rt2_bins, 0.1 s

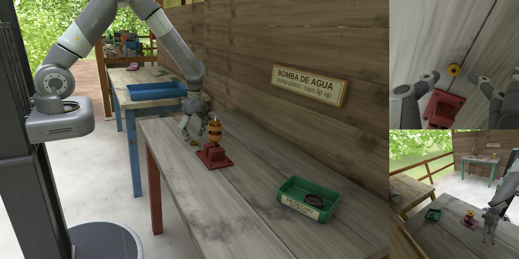R 573 -37 874, 0 0 -100, 93 36 0, 61, tips 0 -43 176, 30 123 159, 0 41 178, -30 125 157. Camera 184 -966 1334, 36 85 -40, 92 -38 1

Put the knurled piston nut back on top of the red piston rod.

0 128 128 127 128 128 128 157 128 129 128 128 128 128 128 127 128 128 128 128
